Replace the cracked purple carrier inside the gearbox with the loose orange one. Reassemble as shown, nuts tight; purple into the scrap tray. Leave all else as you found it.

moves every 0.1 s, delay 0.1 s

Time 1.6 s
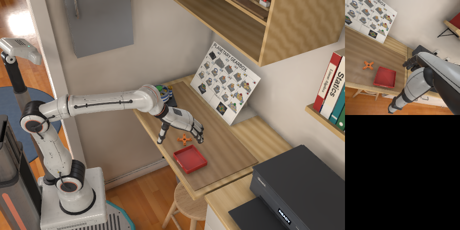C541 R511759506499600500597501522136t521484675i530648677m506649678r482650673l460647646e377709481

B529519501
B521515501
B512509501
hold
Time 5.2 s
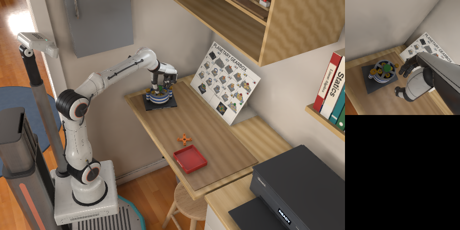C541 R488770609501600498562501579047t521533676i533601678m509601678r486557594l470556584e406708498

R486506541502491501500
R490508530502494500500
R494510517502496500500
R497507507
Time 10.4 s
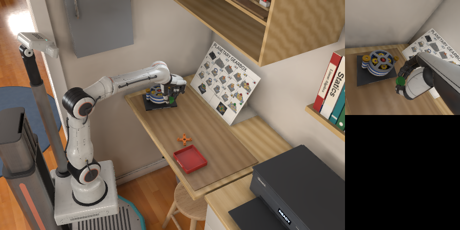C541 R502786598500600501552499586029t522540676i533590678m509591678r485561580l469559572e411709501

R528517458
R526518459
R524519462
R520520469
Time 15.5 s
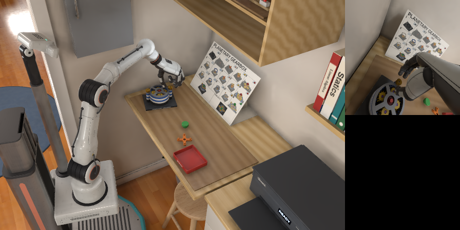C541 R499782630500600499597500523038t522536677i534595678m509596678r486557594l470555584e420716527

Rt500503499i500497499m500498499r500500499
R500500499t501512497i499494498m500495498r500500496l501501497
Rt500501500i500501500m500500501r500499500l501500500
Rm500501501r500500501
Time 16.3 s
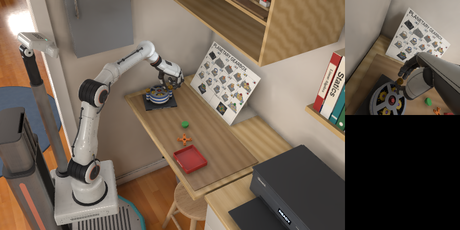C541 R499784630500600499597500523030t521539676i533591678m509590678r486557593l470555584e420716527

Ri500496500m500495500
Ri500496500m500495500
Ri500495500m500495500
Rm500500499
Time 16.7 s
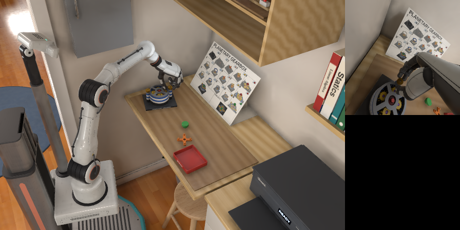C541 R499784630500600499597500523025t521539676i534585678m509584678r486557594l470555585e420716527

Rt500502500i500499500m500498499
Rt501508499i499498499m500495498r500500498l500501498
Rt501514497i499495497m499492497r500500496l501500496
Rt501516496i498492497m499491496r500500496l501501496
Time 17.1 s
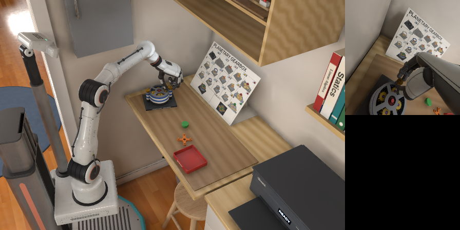C541 R500784630500600499597500523021t522541676i534584678m509583678r486557593l470556584e420716527

Rm499491496r500500496l501501496
Rt501514496i498491497m500489496r500500496l501501496
R499499498501498500500r500500496
R499499498500484500500r500501496l500501497
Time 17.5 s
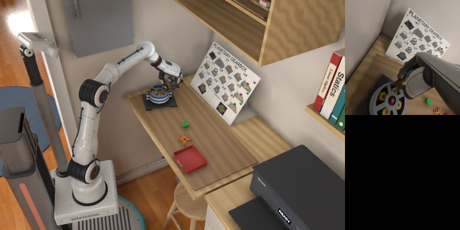C541 R500784630500600499597500523016t522545675i533583677m509582678r486557588l470557579e420716527

R498499499500470500500m499490496r500501496l500501497
R498499499501467500500
R498499498501469500500r499501496l500501497
R499499498501472501500
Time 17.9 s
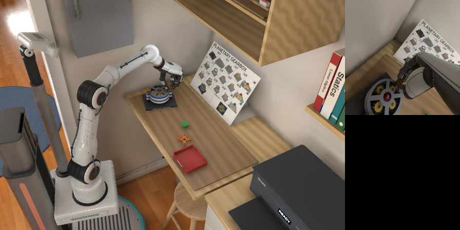C541 R500784630500600499583500556016t523545675i533583678m509581678r486558583l470558575e420714521

R499499498501473501500
R499499498501473501500t499513496i499490497r500502499l500501499
R499499498501473501500
R499499498501473501500
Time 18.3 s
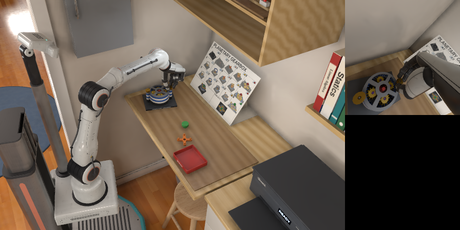C541 R500784630501600498552501585015t523545675i533584678m509581678r486559580l469559573e423714519

R499499498501472501500t498513496r499502499
R499499498501471501500
R499500497501469501500
R499500497500466501500
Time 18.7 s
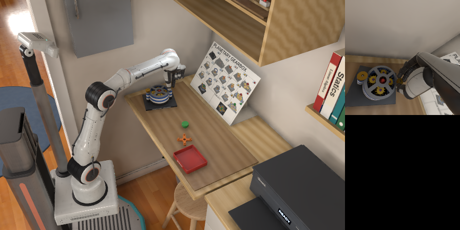C541 R500784631501600499512501599015t523545675i534583678m509581678r485561579l469560572e429717522

R499500497500464501500
R500500497500468502500
R500500498499483502500
hold
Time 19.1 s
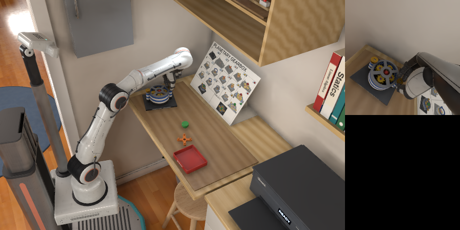C541 R499784631501600501462500592015t522545675i534583678m509581678r485561579l469560572e441725530

hold
R499499499500500500500
hold
hold
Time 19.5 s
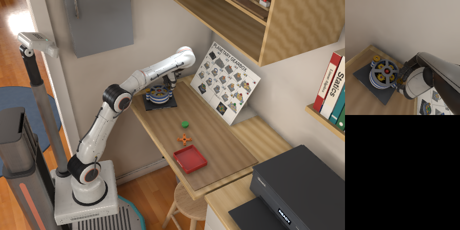C541 R499784631501600500458500591015t522545675i534583678m509581678r485561579l469560572e443727532

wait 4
R499499499
hold
Rt499508498i499495499m500495498
Rt500501500i500499500m500499500r501500500l499500500
Rt500499500i500501500m500501500
Rt500499500i500502500m500502500
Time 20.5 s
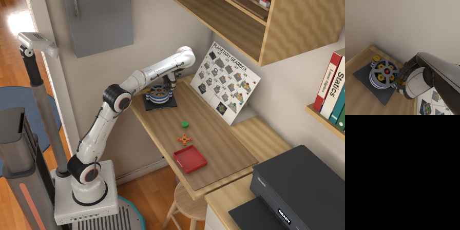C541 R499784631501600500458500591017t522544675i534583678m509581678r486561579l468560572e443727532

Rt500499500i500503500m500503500
Rt500498500i500503500m500503500r499500500l501500500
Rt500497500i500503500m500503500
hold
Rt500500499
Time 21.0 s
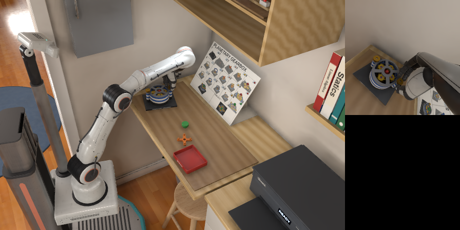C541 R499784631501600500458500591024t522541676i534587678m509585678r486561579l468560572e443727532

Rt500503500
R494498499t500504500
R482498499500502501500
R487498503500504501500
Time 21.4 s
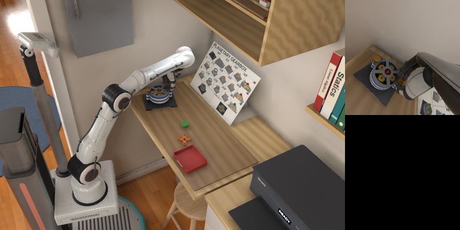C541 R497784631500600500459500591024t522541676i534588678m509586678r486561579l468560572e442726532

R516498512500504500500t500503500
R535500508500504500500t500504499
R531501490501504500500t493508498
R505500477501504500500i500501500r500500501l501500501
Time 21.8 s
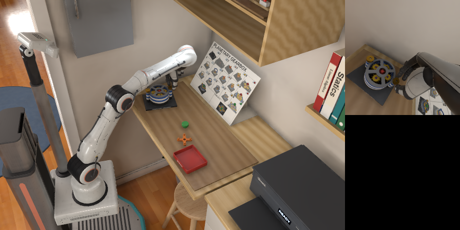C541 R504784633499600499465501593022t523543676i534588678m509586678r486561579l468560572e445730534

R475497475501504499500t499499501i500503500m500505500r500498506l501498505
R461498486500503499500
R470498506500503500500i499493498m501503499r500498503l501498503
R493500520499503500500t501499500i500499500m501496498r500499501l501499501
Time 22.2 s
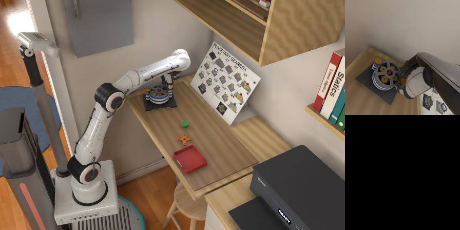C541 R495784627500600501470499595027t521543676i534591678m509594679r486559585l469558577e436721525

R524500521499504500500t500499500m500500499r500499503l501500502
R538500508500504500500t500498500i500501500l501500502
R531501488501503499500t490504499r500500503l500500502
R505501477501504500500t494506499r500500503l500500502
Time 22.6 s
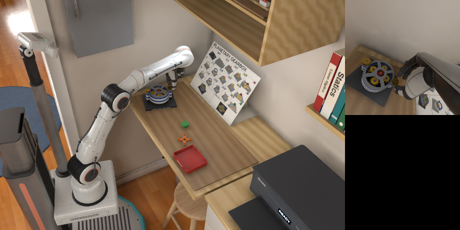C541 R504784632500600499476501597031t523539677i534591678m509592678r486558588l469557579e442726531

R474497478501504499500t499501500r500500503l501498504
R459497491501504499500r500500503l501499504
R470498511500503500500r500499502l501500502
R496499522499503500500m500495499l500500501
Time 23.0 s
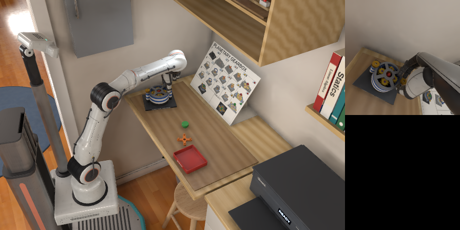C541 R494784627500600500482500598030t521542676i534592678m509594678r486558591l470556583e433718523

R527500518499504500500r500499501
R539499503501504500500m500499500r500500501
R530500484501504499500r500500501l501500501
R502500476501504500500t496506499m500501500
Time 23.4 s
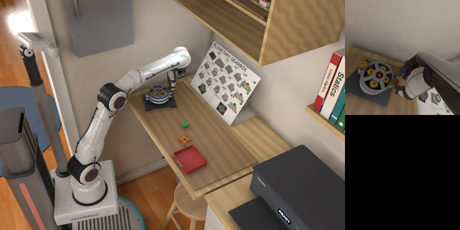C541 R505784632500600499488501599031t522539677i534591678m509591678r486557593l469556584e438723529

R471498482501504500500t500501500r500500501
R459497496500504499500i500499500
R473499514500503499500i499495499
R499499521500503500500m501496499
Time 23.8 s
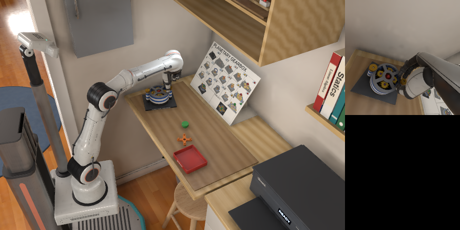C541 R494784628500600500495500600030t521541677i534592678m509594678r486557593l470556584e430717521

R529500514499503500500
R539499499500504500500
R528500481501504499500t492506499
R498499476501504500500t496507498
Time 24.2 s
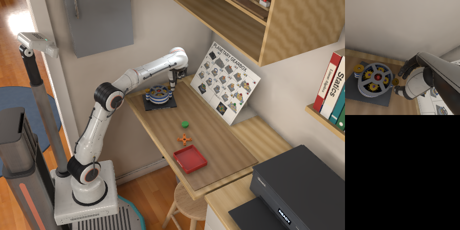C541 R505784631500600499501501600032t522539677i533592678m509592678r486557594l470556584e436721527

R468497485501504499500t499502499
R458497502500503499500
R475499517500503500500t501499501i500494499
R502500522500504500500i500499500
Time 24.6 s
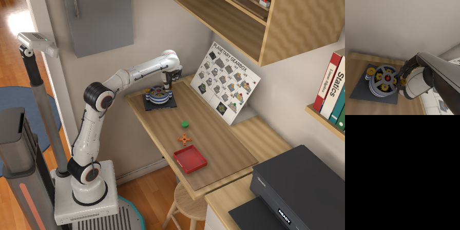C541 R494784629500600500507500600029t521542676i533592678m509594678r486557594l470556584e427715519

R530500511500504500500
R538499493500503500500
R526499477501503499500t491506498
R496499476501504500500t494507498
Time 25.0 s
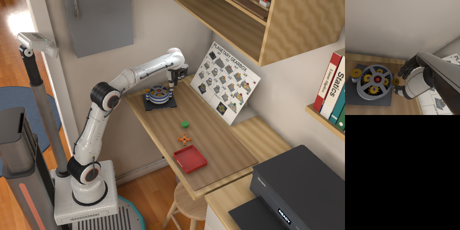C541 R505784631500600499513501599032t523539678i533591678m509592678r486557594l470556584e433719525

R467497489501504500500t499501499
R459498507500504500500
R476499520499504499500
R504499521499503500500
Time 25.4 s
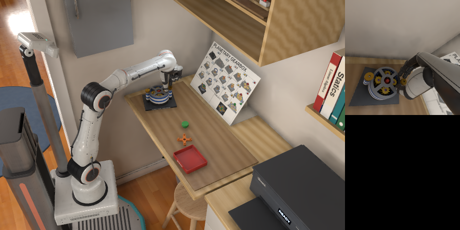C541 R494784629500600500519500598030t521541676i533592678m509594678r486557594l470556584e425714518

R531499507500503500500
R538500488501504500500
R523500474501504499500
R494499477501503500500t495507499
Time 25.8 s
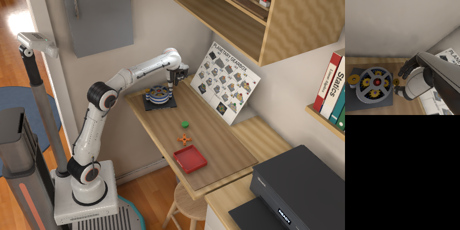C541 R505784630500600499525501597032t522538677i533592678m509592678r486557594l470556584e430717523

R466497493500504499500t500502500
R460498512500504499500
R479499523500503500500t501500500
R506500520499503500500
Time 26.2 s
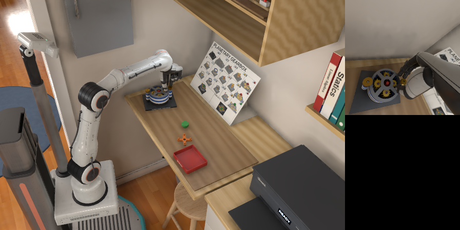C541 R494783630500600500531500595030t521542676i533592678m509594678r486557594l470556584e423713517

R532500503499504500500
R536499484501504500500
R520499472501503499500t491504499
R492498477501503500500t493508499
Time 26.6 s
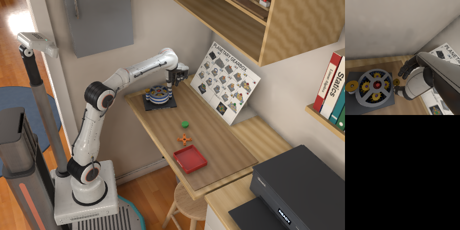C541 R505784629500600499537501593032t523538677i533592678m509592678r486557594l470556584e428716522

R465498498501504500500t499502500
R461499516500504499500t501500500
R481500525499503499500i500495499
R508499519499504500500
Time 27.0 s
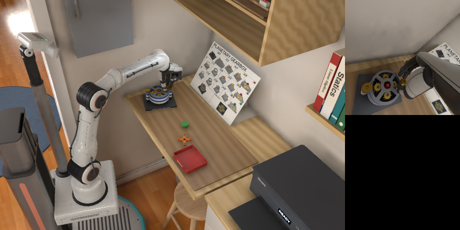C541 R494784631500600500542500591030t521541676i533592678m509594678r486557594l470556584e421713516

R532499498500504501500
R535499480501504501500
R517499470501504499500t493504499
R488498479501503499500t495508499
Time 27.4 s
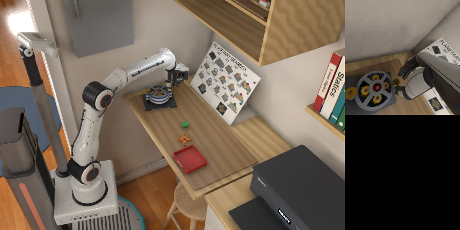C541 R505784629499600499548501588032t523538677i534592678m509592678r486557594l470556584e426715521

R465498501500503499500t499502500
R464499521499504500500
R484500528499504500500t501499500
R510499518500503500500
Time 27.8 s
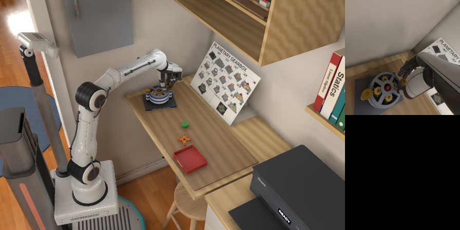C541 R494784632500600500553500585029t521542677i534592678m509594678r486557594l470556584e420713516

R532499494500503500500
R530499480501503500500
R507499485t492504499
R486500497t493509498
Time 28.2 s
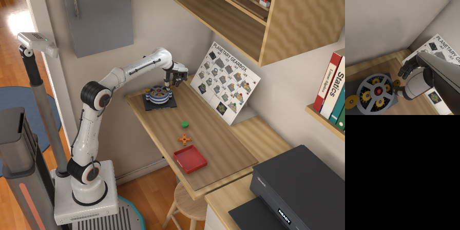C541 R504784630499600500558501582034t523536677i534592678m509592678r486557594l470556584e424715520

R485500502t497506499
hold
Rt500503500
Rt501503500
R497498502t502503500
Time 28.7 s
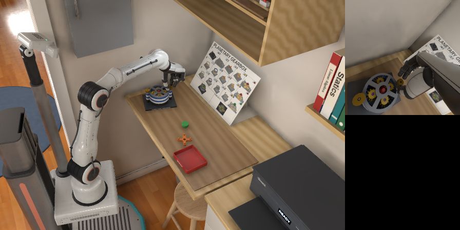C541 R499784630500600500557500582029t519542677i534591678m509592678r486557594l470556584e422713518

R491497512
R495497512t503503499
R517498493499500500500
R528498475t502504499
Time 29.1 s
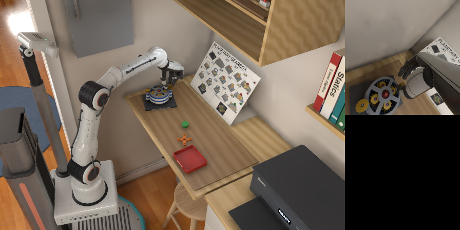C541 R500784632500600499557501582032t526538677i534591678m509592678r486557594l470556584e423714520

R513498469t496507498
R486499480501500500500
R466498504t499499500
R465499523t499497501i500496499
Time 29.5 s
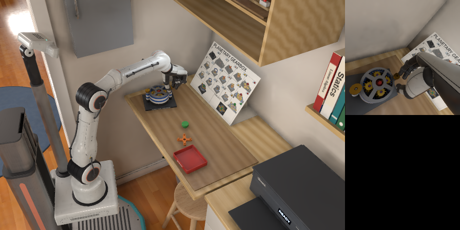C541 R500783624500600500558500582030t522544676i534599680m509592678r486557594l470556584e421712515

R485501528i499491498
R510502517m500494499
R532499493i501500500
R532498475i500501500
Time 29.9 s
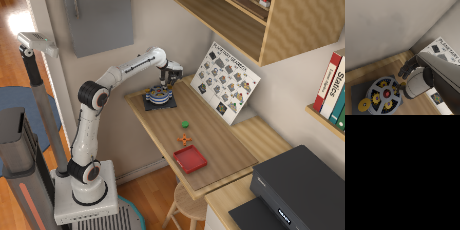C541 R500783632499600499557501582032t526538678i533591678m509592678r486557594l470556584e423714520

R512498470
R485499481
R466498504
R465500523
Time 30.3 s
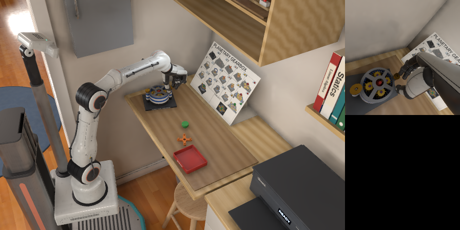C541 R500783624500600500558500582033t521541677i533600679m509591678r486557594l470556584e420712515

R486501528i500490499
R510501518i500497500m500493498
R532499493i500499500
R531499475i500501500m500500499
